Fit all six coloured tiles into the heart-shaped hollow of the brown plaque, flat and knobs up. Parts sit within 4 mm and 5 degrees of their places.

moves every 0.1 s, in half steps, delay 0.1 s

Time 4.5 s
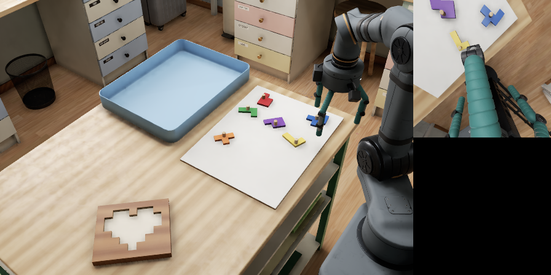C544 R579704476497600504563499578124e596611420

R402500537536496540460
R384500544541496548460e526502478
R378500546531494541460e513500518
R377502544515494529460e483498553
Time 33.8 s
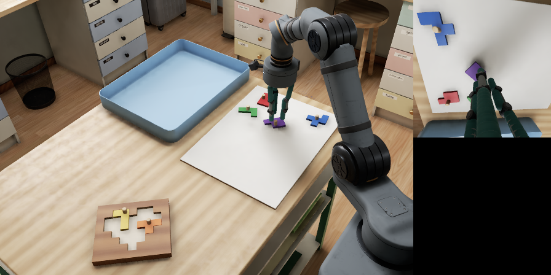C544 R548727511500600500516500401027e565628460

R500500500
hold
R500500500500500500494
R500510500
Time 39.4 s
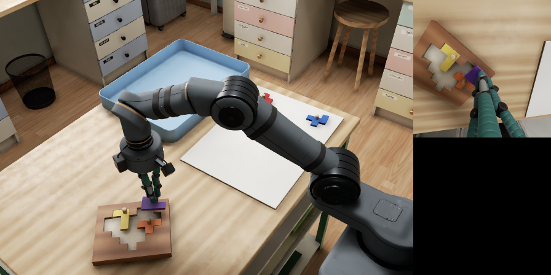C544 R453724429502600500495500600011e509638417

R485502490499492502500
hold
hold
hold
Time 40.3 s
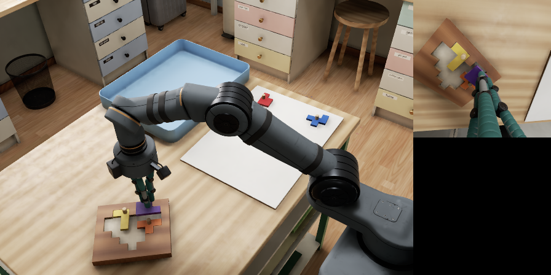C544 R450725427501600499490501599011e506641415

R498512499
R500512500
R500512500500498500500
R500510500
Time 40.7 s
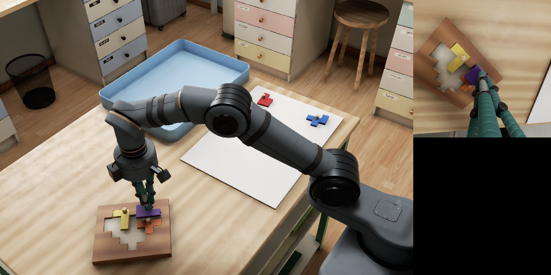C544 R450728427501600499490501599011e505642415

R500510500
R500508500
hold
R498500499
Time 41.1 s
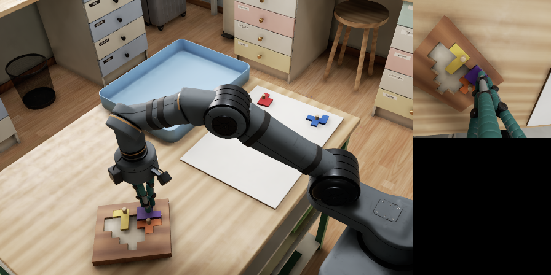C544 R450730427501600499489501599011e505642415

R498500499
R500500500
R503500502
hold
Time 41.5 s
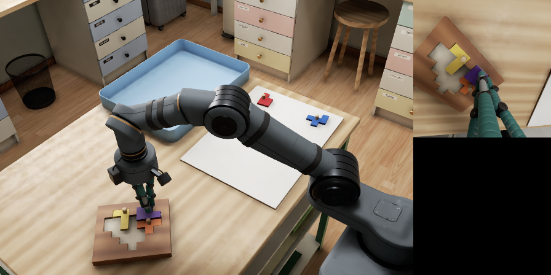C544 R450730426501600499489501599011e505643415

hold
R500502500
hold
R500502500
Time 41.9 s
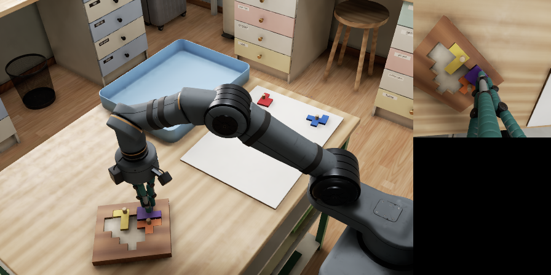C544 R450730427501600499489501599011e505642415

R500504500
R500506500
R500508500
R500506500
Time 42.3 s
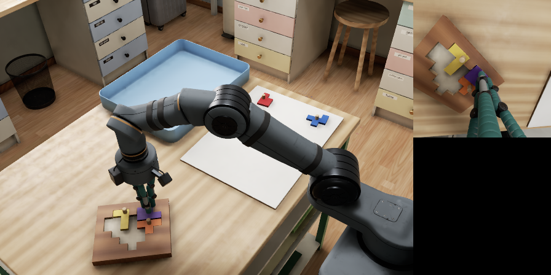C544 R450731427501600499489501599011e505643415

hold
hold
R500502500500500500510
hold
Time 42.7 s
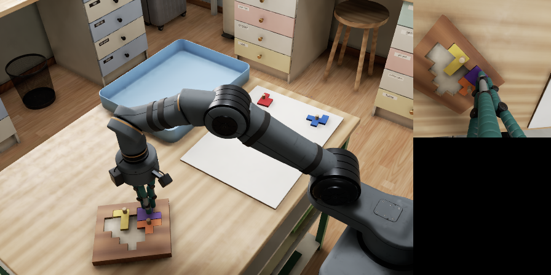C544 R450732427501600499489501599011e505643415

hold
hold
hold
hold
R500490500500500500506
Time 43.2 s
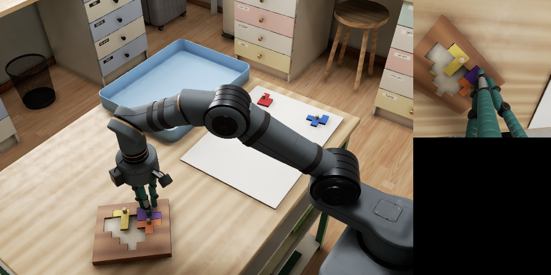C544 R450732427501600499489501599021e505643415

R501474503
R504452509500502507500
R509436520499506516500e550456518
R518418542499510531500e593434533
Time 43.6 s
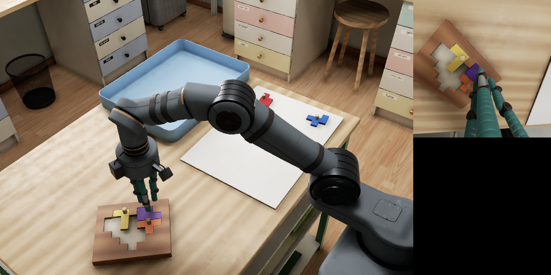C544 R450725428497600500490500599027e507640416

R527410565499512542500
R536410580500514552500
R540418590500516555500
R546426596502518553500
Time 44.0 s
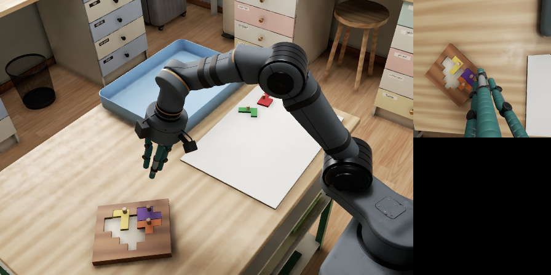C544 R457706442464593502500498600027e533624423

R551434602501520546500
R558446606503520533500
R562458606503520521500
R565472606502520511500
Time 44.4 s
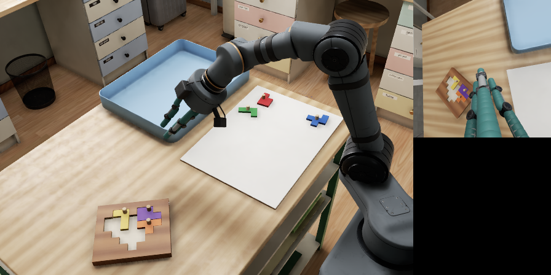C544 R469692465439578512516497599027e561616429

R573482609501522503500
R576496608500522500500
R578510605500522500500
R580522601501522498500
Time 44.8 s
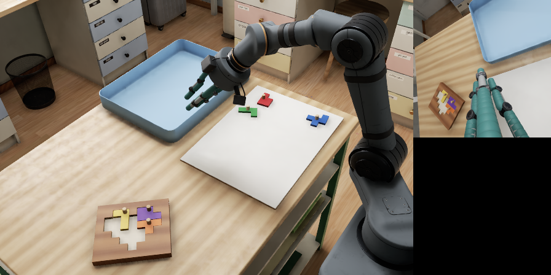C544 R485690488439576522531498595027e572616435

R581532599501522498500
R580544594497520493500
R582554591493520486500
R579564584484518469500
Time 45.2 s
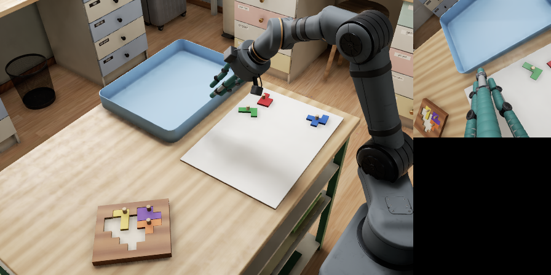C544 R502698509446579530546498589027e576618443

R576572577476518456500
R570576569473518449500
R567576559472516451500
R554570546475514458500
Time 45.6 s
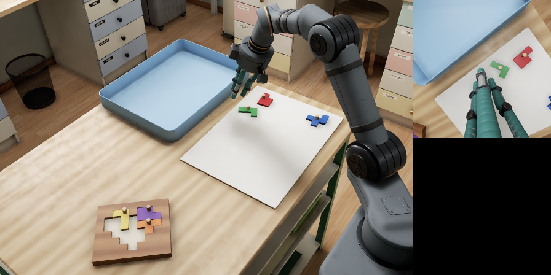C544 R519713525476595518555498583027e566628459

R539568535481510467500
R520554520490506479500
R508536510
R502518504
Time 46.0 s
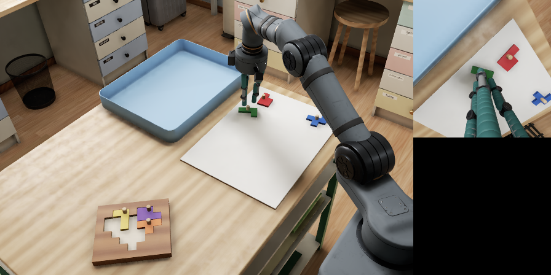C544 R526726532497600506560498580027e555649474

hold
hold
hold
hold
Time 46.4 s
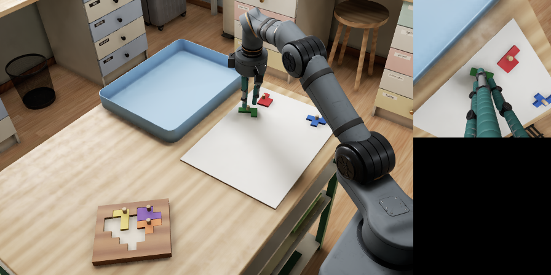C544 R527728532497600506560497580027e554650474

R500512500500500500494
R501526498
R501526498
R500518500
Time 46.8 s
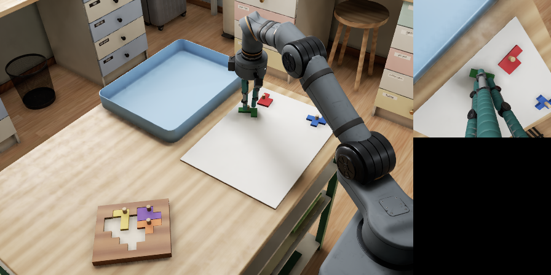C544 R527731532497600506560497580021e554650475

hold
hold
hold
R500500500500500500487
hold
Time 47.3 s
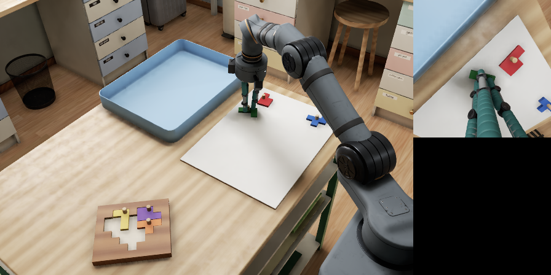C544 R527733532497600506560497580021e554650475

hold
hold
hold
hold
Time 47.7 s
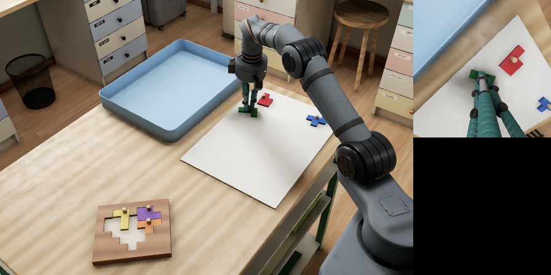C544 R527733532497600506560497580011e554650475

hold
R500494500500500500492
R500488500
R500474500
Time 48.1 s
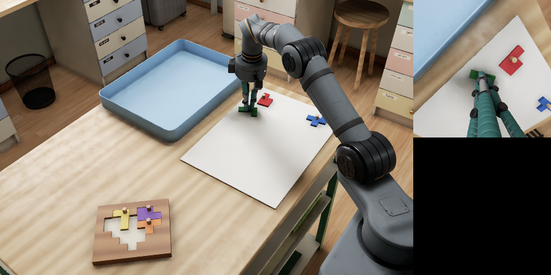C544 R527732532497600506560497580011e554650475

R500464500
R500464500
R500472500
R500486500
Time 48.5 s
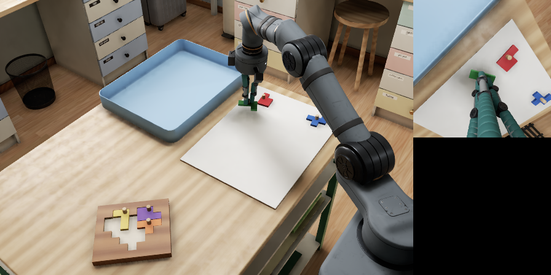C544 R527725532497600507560497580011e554649474

hold
hold
R494500491500502500500
R487496480500504500500
R473492464500510500500
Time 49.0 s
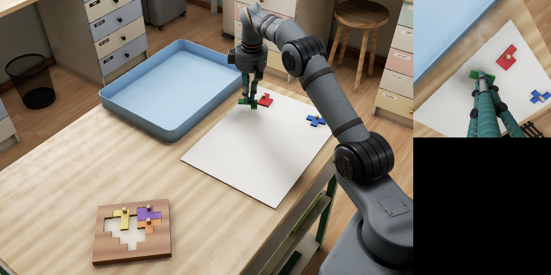C544 R526724531497600506561497579011e554648474

R459490445499514502500
R444490424498520499500
R434490410498526499500
R428492401497530501500
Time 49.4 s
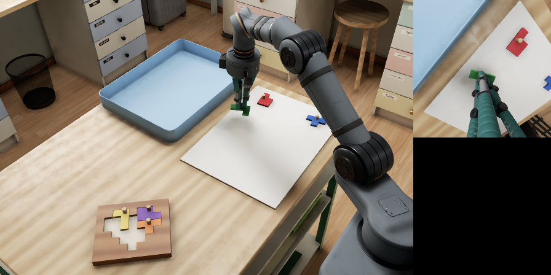C544 R518722520497600506569497573011e550640466

R425494398497532501500
R425496398497534501500
R423498394497536501500
R425500395497538501500
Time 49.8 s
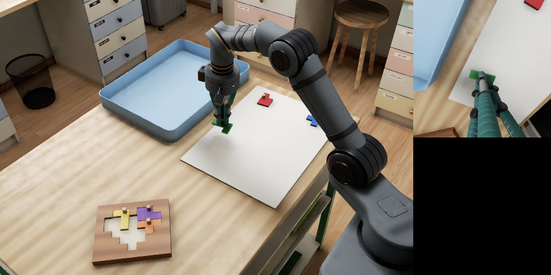C544 R501721498498600506584499554011e542633452

R424500397497540501500
R424502397497540501500
R424502397497540501500
R425502398498538499500
